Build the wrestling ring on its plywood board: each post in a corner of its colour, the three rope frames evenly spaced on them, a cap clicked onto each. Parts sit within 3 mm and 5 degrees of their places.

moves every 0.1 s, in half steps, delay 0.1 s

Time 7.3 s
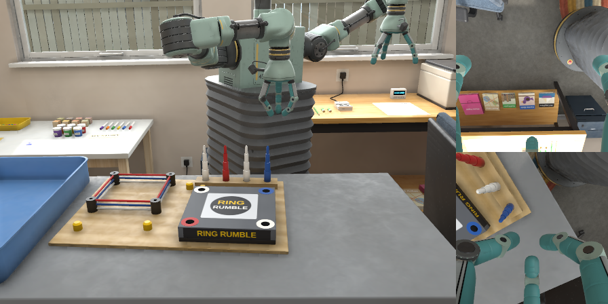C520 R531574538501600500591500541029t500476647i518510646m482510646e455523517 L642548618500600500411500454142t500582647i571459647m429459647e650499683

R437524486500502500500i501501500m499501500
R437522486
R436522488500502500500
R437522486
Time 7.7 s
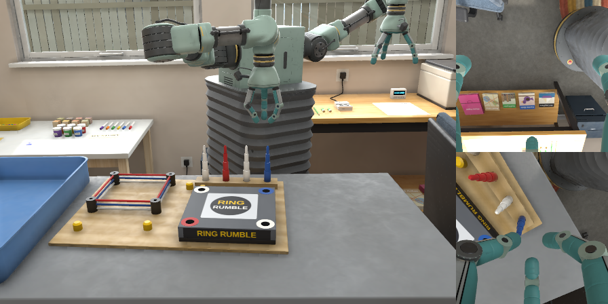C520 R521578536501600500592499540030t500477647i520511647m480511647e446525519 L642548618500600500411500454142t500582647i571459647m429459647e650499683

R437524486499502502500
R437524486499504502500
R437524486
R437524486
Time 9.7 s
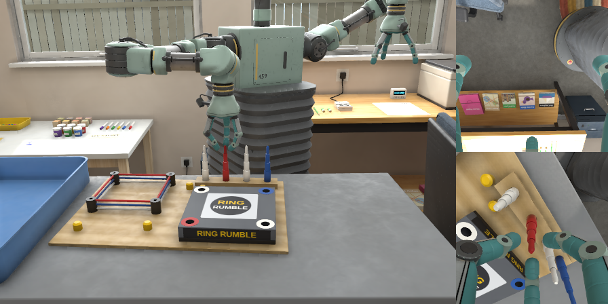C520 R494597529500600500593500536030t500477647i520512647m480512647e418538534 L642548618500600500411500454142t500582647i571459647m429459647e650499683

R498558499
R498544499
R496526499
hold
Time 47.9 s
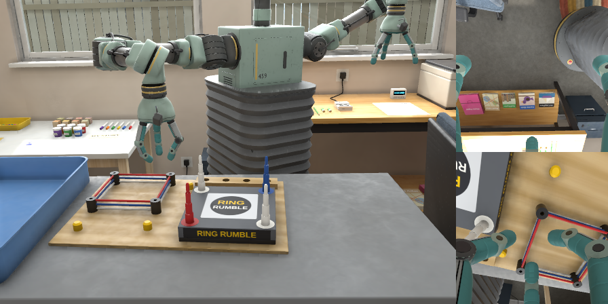C520 R452588491500600500404500527043t500470646i526515647m474515647e406534546 L642548618500600500411500454142t500582647i571459647m429459647e650499683

R489510494500456500500
R489512494500456500500e509484493
R489516494500456500500
R487522493500460500500
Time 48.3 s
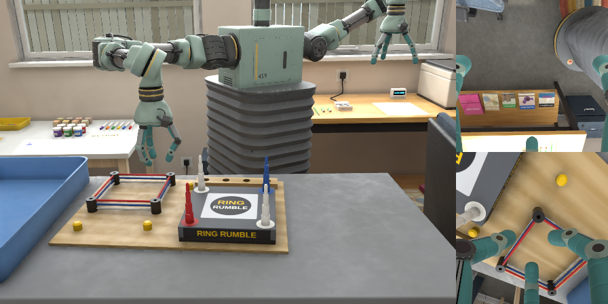C520 R450590490500600500400500499043t500470646i526515647m474515647e406534547 L642549618500600500411500454142t500582647i571459647m429459647e650499683

R484552492501474498500
R479578493
R483566494
R491534495500498500500
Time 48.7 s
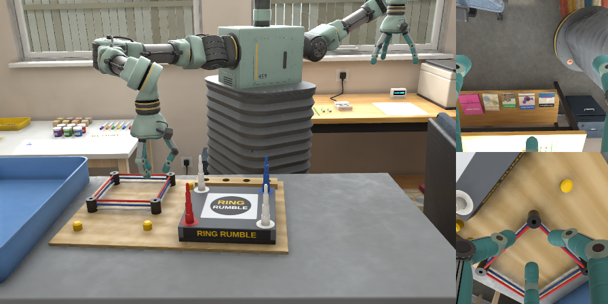C520 R447600489500600500401500485043t500470646i526515647m474515647e406536547 L642548618500600500411500454142t500582647i571459647m429459647e650499683

hold
hold
hold
R498520499
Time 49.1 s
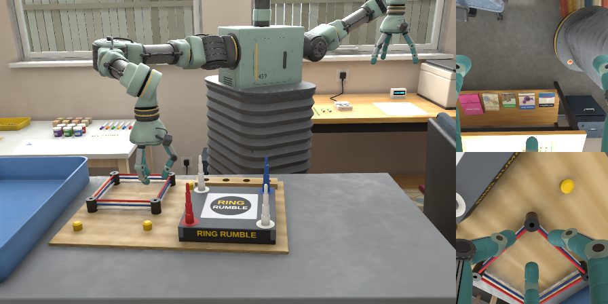C520 R447601489500600500401500484043t500470646i526515647m474515647e406536547 L643549618500600500411500454142t500582647i571459647m429459647e650499683

R498536499
R498534499
R499520497
hold
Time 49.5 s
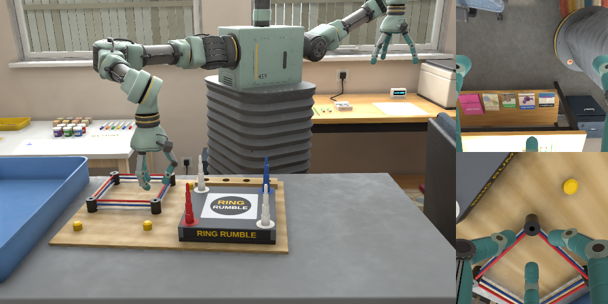C520 R447605489500600500401500484043t500470646i526515647m474515647e406537546 L642548618500600500411500454142t500582647i571459647m429459647e650499683

hold
hold
R499520497501502498500
R499538496
R499554496
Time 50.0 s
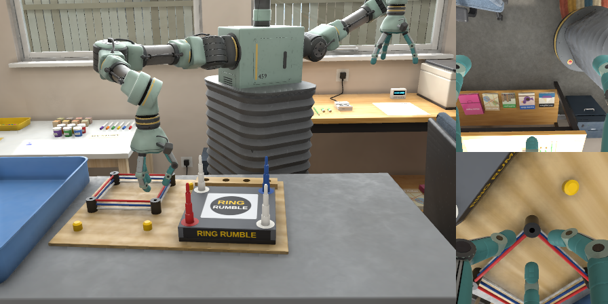C520 R447607489500600500401500485043t500470646i526515647m474515647e406537546 L642549618500600500411500454142t500582647i571459647m429459647e650499683

R499558496
R499554497
R498542499500500500500
R498526499
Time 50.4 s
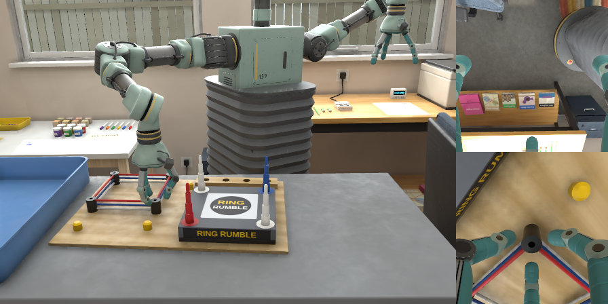C520 R447616489500600500401500485043t500470646i526515647m474515647e408539544 L642549618500600500411500454142t500582647i571459647m429459647e650499683

hold
hold
Rt500504500i496498500m504498500
Rt500505500i495497500
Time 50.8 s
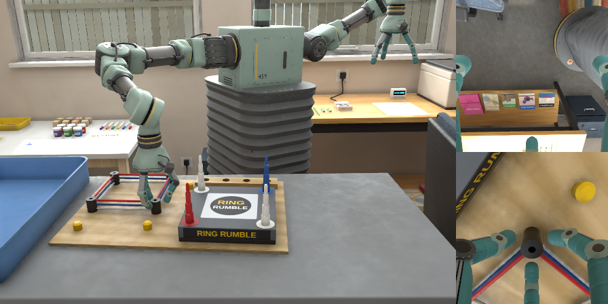C520 R447618489500600500401500485043t500471646i525515647m474515647e408539544 L642548618500600500411500454142t500582647i571459647m429459647e650499683

Rm504498500
Rt500505500i495497500m504498500
Rt500505500i495497500m504498500
Ri495497500m504498500
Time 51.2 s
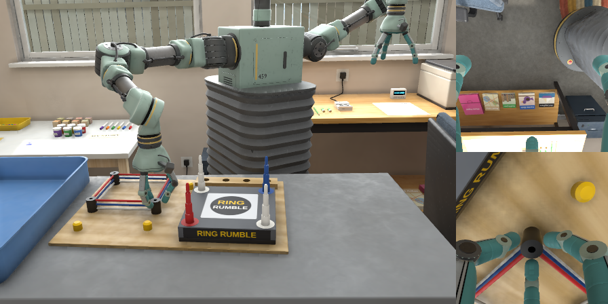C520 R447618489500600500401500485030t500478646i519511647m479512647e408539544 L642549618500600500411500454142t500582647i571459647m429459647e650499683

Rt500505500i495497500m504498500
Rt500505500i495497500m504498500
Rt500499500i499499499m504498500
Rt500504498i494496497m504497498
Rt500512494i484490491m514492492
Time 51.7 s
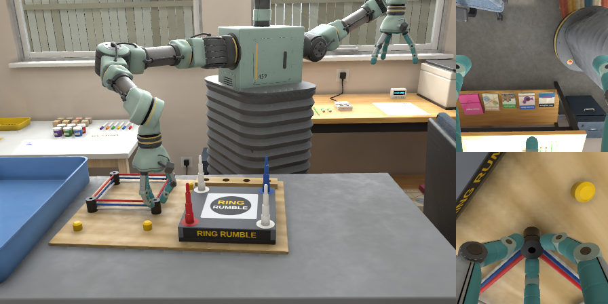C520 R447618489500600500401500485024t500480647i517510647m483510647e408539544 L642549618500600500411500454142t500582647i571459647m429459647e650499683

Rt500520490i476486485m522488486
Rt500516492i480488488m518490489
Rt500515493m517490490
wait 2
R499480497502500501500
R499454497
R499420497504500501500
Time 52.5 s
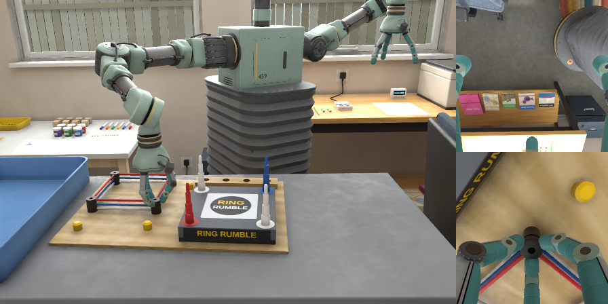C520 R447617489500600500401500485021t500482646i515509647m484509646e408539544 L642549618500600500411500454142t500582647i571459647m429459647e650499683

R497398497506500502500
R490382492505500504500t500517492i479487486m520489488e508458494
R483386488507504505500t500519491i476485484m523487486
R481416487505516504500t500521489i474484482m525486483
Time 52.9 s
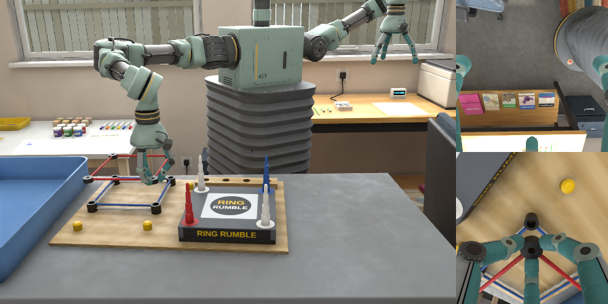C520 R447600489499600502401499485020t500482646i515509646m484509646e407536545 L642548618500600500411500454142t500582647i571459647m429459647e650499683

R483454488504532501500
R484480490502542501500
R486488491502544501500
R487490489500544500500
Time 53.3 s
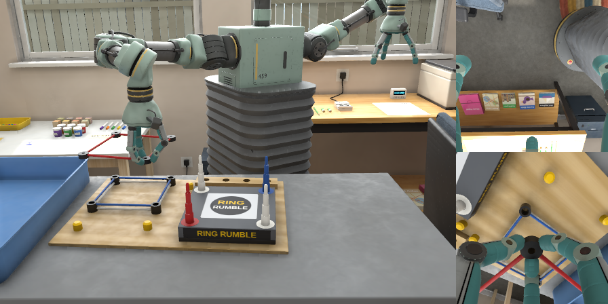C520 R444587487498600504400498505020t500482646i515509646m484509646e408532544 L642549618500600500411500454142t500582647i571459647m429459647e650499683

R485492488500546500500
R483494488500546500500t500515493i481487488m518490489
R481496487502544501500t500514493i482488489m518490490
R481496487502544501500
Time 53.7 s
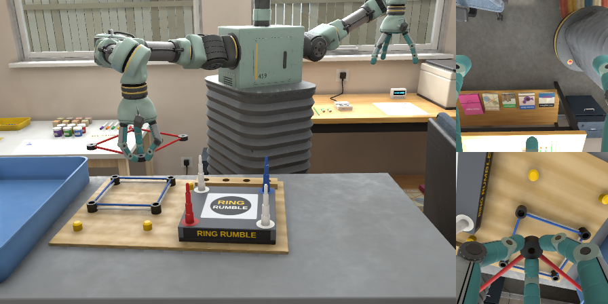C520 R441586485499600505405497530020t500482646i515509646m484509646e408532544 L642549618500600500411500454142t500582647i571459647m429459647e650499683

R481498487500544500500
R479500486500544500500
R477502486501544498500
R477500486501544498500
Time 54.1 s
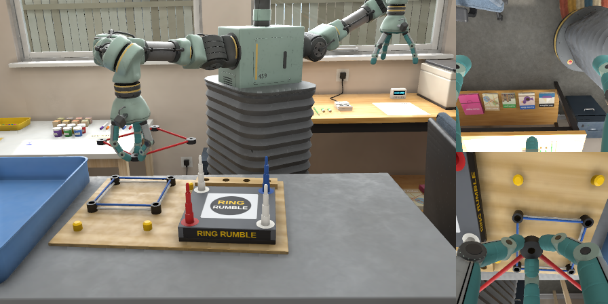C520 R438585483500600505417497555020t500482646i515509646m484509646e409532544 L642549618500600500411500454142t500582647i571459647m429459647e650499683

R480500484500544500500
R480500484500546500500
R480502484500546500500
R477502486501544498500
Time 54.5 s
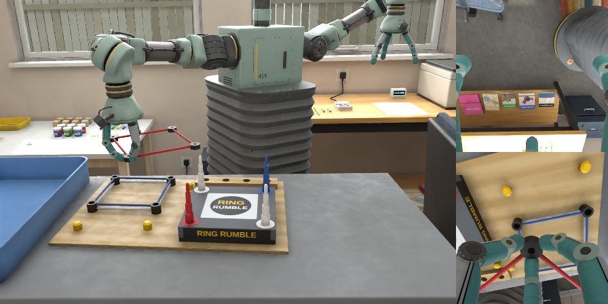C520 R435584481501600505436497576020t500482646i515509646m484509646e409532543 L642548618500600500411500454142t500582647i571459647m429459647e650499683

R479502486500544500500
R477502486502544501500
R480500484502544501500
R478500484502544501500
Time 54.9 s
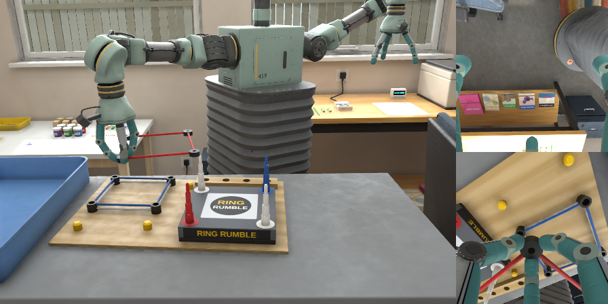C520 R431584479503600504460498592020t500482646i515509646m484509646e409532543 L642548618500600500411500454142t500582647i571459647m429459647e650499683

R480500484500544500500
R478502484502544501500
R478502484502544501500
R478502484502544501500
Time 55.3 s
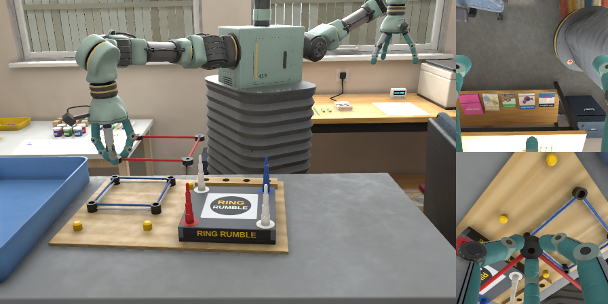C520 R428583477503600503487497599020t500482646i515509646m484509646e411532542 L642549618500600500411500454142t500582647i571459647m429459647e650499683

R478502484502544501500
R478502484502544501500
R478502484503546499500e505484498
R479502482501546498500
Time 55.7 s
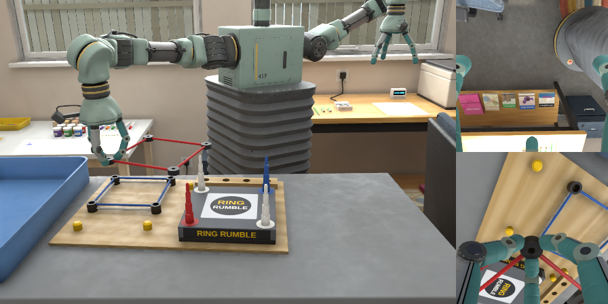C520 R424583474503600503519496598020t500482646i515509646m484509646e413532539 L642549618500600500411500454142t500582647i571459647m429459647e650499683

R479502482500544500500
R479502482502544501500
R478504484502544501500i483487489
R478506484502544501500
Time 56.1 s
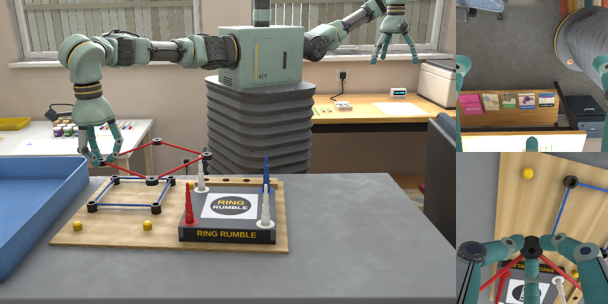C520 R421583472504600503543496590020t500482646i515509646m484509646e414531538 L642548618500600500411500454142t500582647i571459647m429459647e650499683

R480508484502544501500
R483510483502544501500
R483512483502544501500
R482516485502544501500
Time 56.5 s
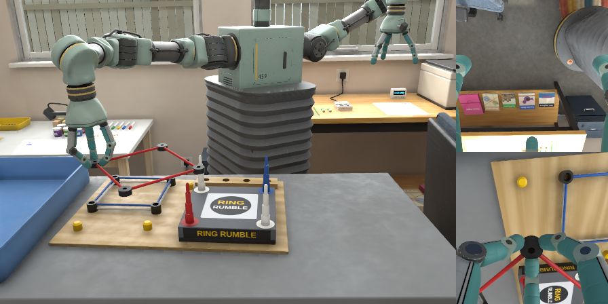C520 R417584470504600502569496572020t500482646i515508646m484509646e417532536 L642548618500600500411500454142t500582647i571459647m429459647e650499683

R482518485503544499500
R480530484503540499500
R477548481500532500500
R479582482500520500500
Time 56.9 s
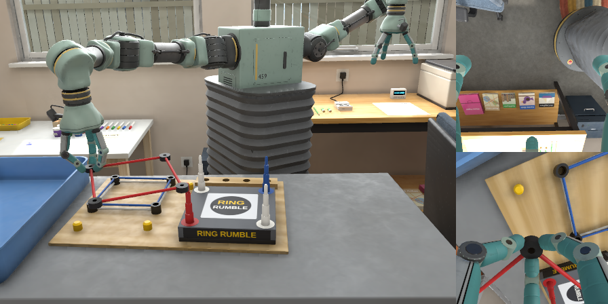C520 R415586469504600502585496553020t500482646i515508646m484509646e418533534 L642548618500600500411500454142t500582647i571459647m429459647e650499683

R481604483
R488584487
R491544488t500517492i480487488m521488487
Rt500519491i477485486m523487485
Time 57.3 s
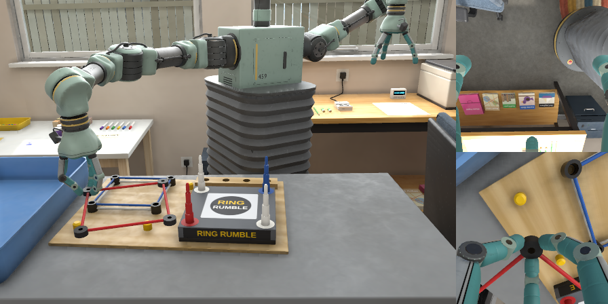C520 R413601467503600502589496545021t500482646i515508646m484509646e420540532 L642548618500600500411500454142t500582647i571459647m429459647e650499683

Rt500515493i482488490m518490489
hold
Ri482488489m518489489
hold
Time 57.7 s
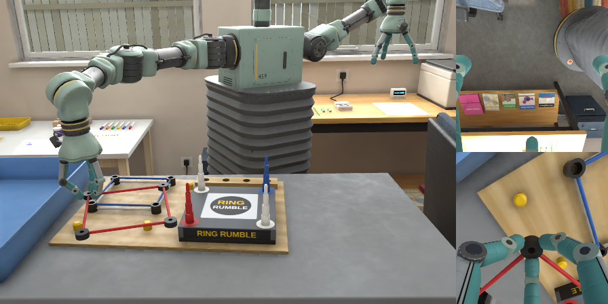C520 R413602467503600501589496546020t500482646i515509647m484509646e420540532 L643549618500600500411500454142t500582647i571459647m429459647e650499683

R493526491
R494564492
R494588492
R495584490
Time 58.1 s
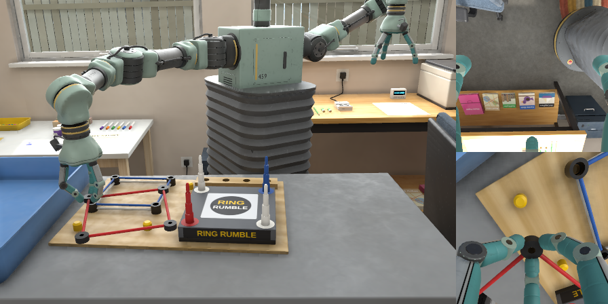C520 R413608467503600501589496546020t500482646i515509647m484509646e421544532 L642549618500600500411500454142t500582647i571459647m429459647e650499683

R493556489t500516493i480487488m519488488
R491530490t500515493i482488489m518489489
hold
hold
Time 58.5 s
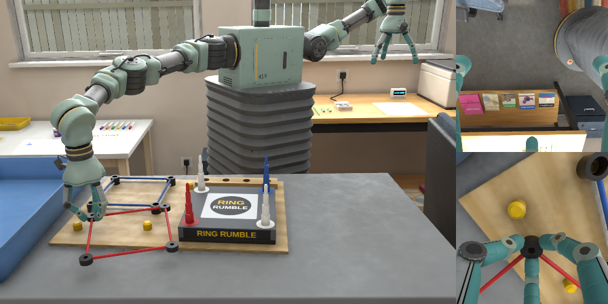C520 R413617467503600501589496546020t500482646i515509647m484509646e423547531 L642548618500600500411500454142t500582647i571459647m429459647e650499683

R493504489
hold
R493512489503502499500
R493522489
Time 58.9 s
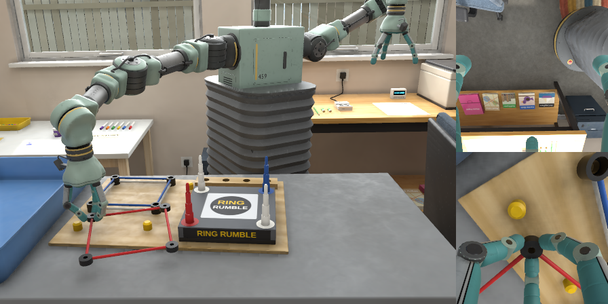C520 R413617467503600501589496546021t500482646i515509647m484509646e423547531 L642549618500600500411500454142t500582647i571459647m429459647e650499683

R494532487504502499500
R494534487502502501500
R492534487
R492530487502500501500
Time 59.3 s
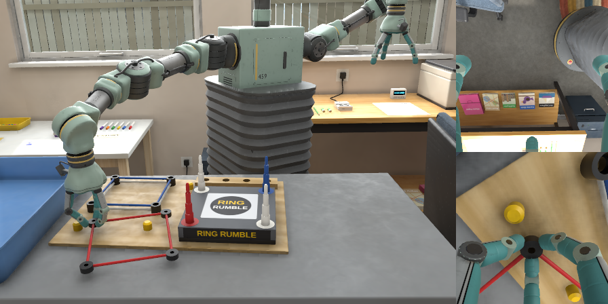C520 R413621467503600502590496544021t500482646i515509647m484509646e426550529 L642549618500600500411500454142t500582647i571459647m429459647e650499683

R492524487502500501500
R492516487
hold
hold
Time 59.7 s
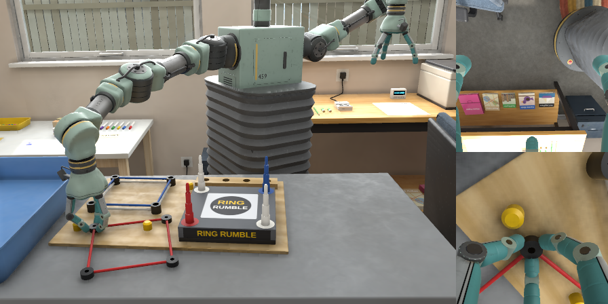C520 R413624467502600503590497544021t500482646i515509647m484509646e427552529 L642548618500600500411500454142t500582647i571459647m429459647e650499683

hold
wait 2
R489508488
hold
hold
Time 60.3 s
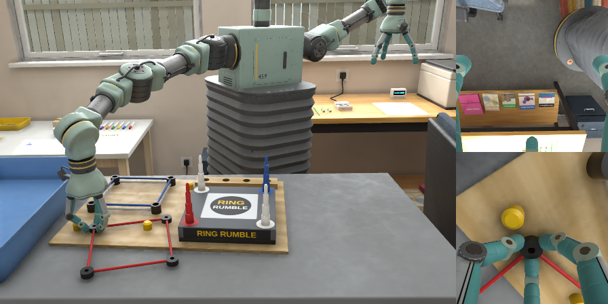C520 R413624467502600503590497544020t500482646i515509647m484509646e427552529 L642549618500600500411500454142t500582647i571459647m429459647e650499683

hold
Rt500508497i490494495m509494495
Rt500501500i499500500m501500500
Rt500498500i501501500m499501500
Rt500497500i502501500m498501500
Rt500496500i503501500m497501500
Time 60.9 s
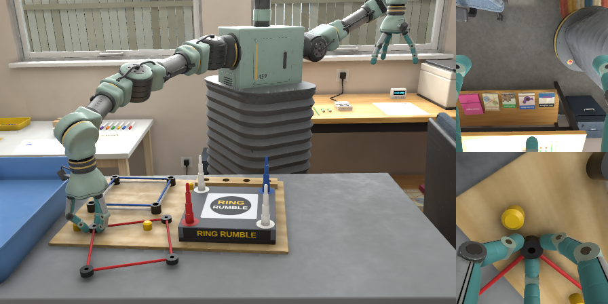C520 R413624467502600502590497544024t500480647i517510647m482510647e427552529 L642549618500600500411500454142t500582647i571459647m429459647e650499683

Rt500495500i506503500m496502500
Rt500494500m496502500
Rt500494500m498502500
Ri501501499m499501500
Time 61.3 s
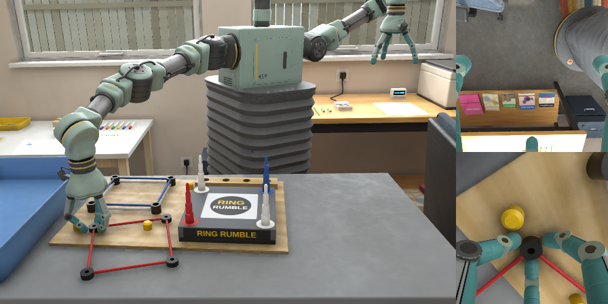C520 R413624467502600502590497544034t500475646i521512647m478512646e427552529 L642549618500600500411500454142t500582647i571459647m429459647e650499683

Rt500497500
R492494487t500495501i502501500m498501500
R492472487503500499500t500495501
R497458490503494499500t500499500m498501500
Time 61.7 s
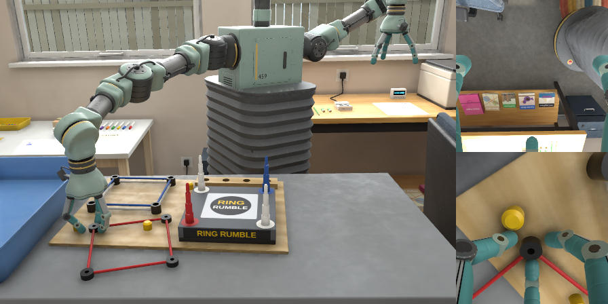C520 R413624467502600503590497544037t500472646i522513646m478513647e426552529 L642549618500600500411500454142t500582647i571459647m429459647e650499683

R503458497503486499500t500502500
R508470501503474499500t500501500i502501500m498501500
R510484501501464498500m498501500
R510494501501458498500
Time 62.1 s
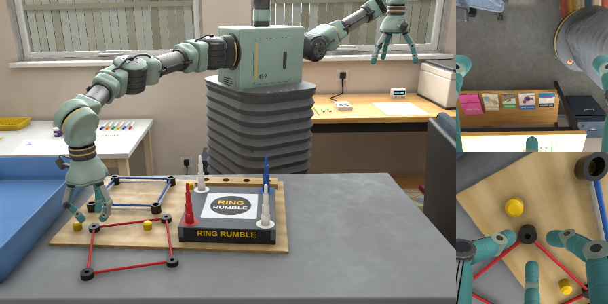C520 R414616468502600503586497551041t500471647i524514647m476514647e422546531 L642549618500600500411500454142t500582647i571459647m429459647e650499683

R513500505501456498500
R515500505501456498500
R516498508501456498500
R517498506501456496500
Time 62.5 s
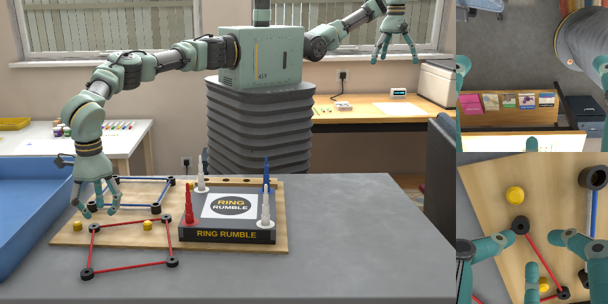C520 R417614470501600504569497572043t500470647i525515647m474515647e418544534 L642549618500600500411500454142t500582647i571459647m429459647e650499683

R518498509501456498500
R518500509501456498500
R518498509501456498500
R516498508501456498500
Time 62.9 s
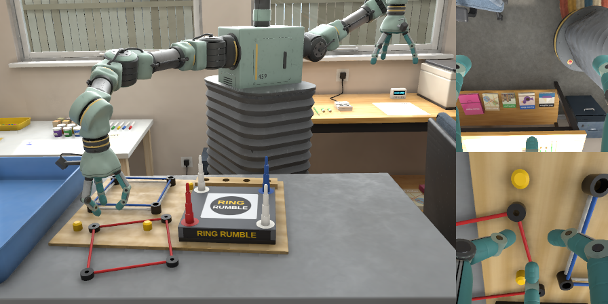C520 R421613472501600504546496589043t500470647i525515647m474515647e415543537 L642549618500600500411500454142t500582647i571459647m429459647e650499683

R518498510501456498500e478478520
R518498510501456498500
R518498510501456498500
R516500510501456498500
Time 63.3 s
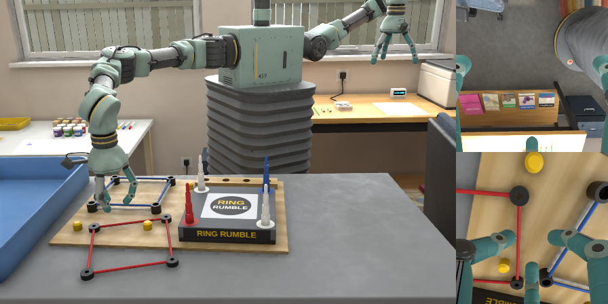C520 R425612475500600503520497598043t500470647i525515647m474515647e413541539 L642548618500600500411500454142t500582647i571459647m429459647e650499683

R518500510501456498500
R518498509499456497500
R519498511501456498500
R518498510501458498500
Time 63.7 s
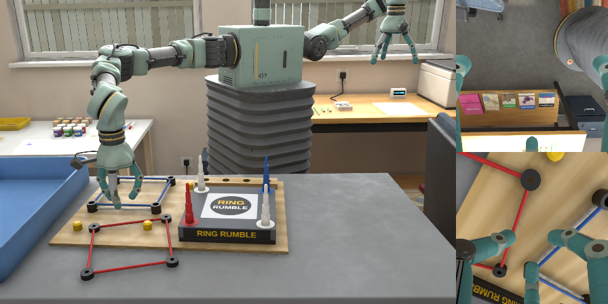C520 R429611477500600503492497600043t500470647i525515647m474515647e411540540 L642549618500600500411500454142t500582647i571459647m429459647e650499683

R518498510501458498500
R518498510499456497500
R518498510499456497500
R519498511501456498500
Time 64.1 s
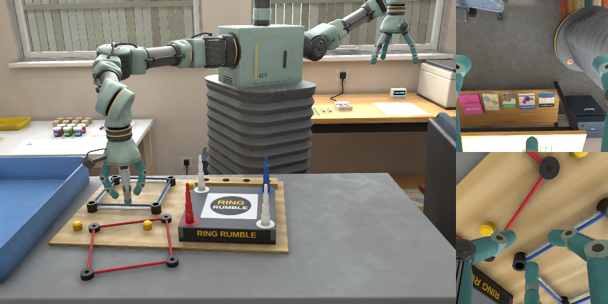C520 R432609480499600502465498594043t500470647i525515647m474515647e410540542 L642549618500600500411500454142t500582647i571459647m429459647e650499683

R519498511501456498500
R519498511501456498500
R518498510501456498500
R518498510501456498500
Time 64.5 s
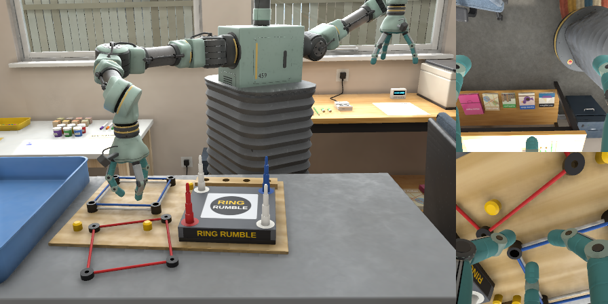C520 R436608482499600502441498580043t500470647i525515647m474515647e408539544 L642549618500600500411500454142t500582647i571459647m429459647e650499683

R518498510501456498500
R519498511499456497500
R519496511499456497500
R519496511500456500500
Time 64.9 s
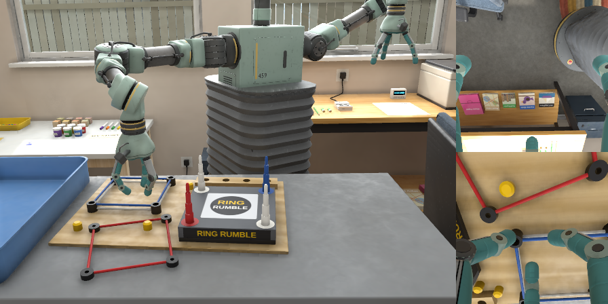C520 R440607484500600501421499561043t500470647i525515647m474515647e408539545 L642549618500600500411500454142t500582647i571459647m429459647e650499683

R518498510500456500500
R516500510501456498500
R514500509501456498500
R511500506501458498500
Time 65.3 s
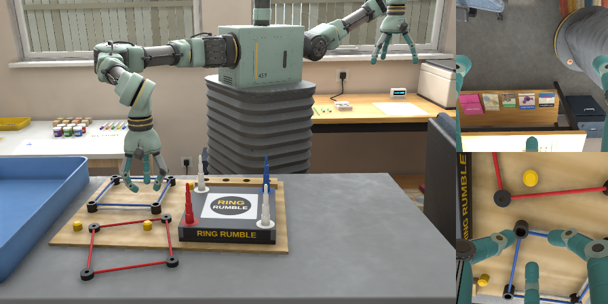C520 R443606486499600500407499536043t500470647i525515647m474515647e407539545 L642549618500600500411500454142t500582647i571459647m429459647e650499683

R509502505501460498500
R507510505501470498500
R513522507501482498500
R513526507
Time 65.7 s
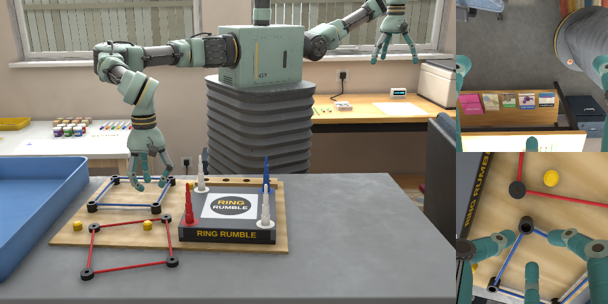C520 R445606488500600500401500512043t500470647i525515647m474515647e407539546 L642549618500600500411500454142t500582647i571459647m429459647e650499683

hold
hold
hold
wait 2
R498522499500498500500
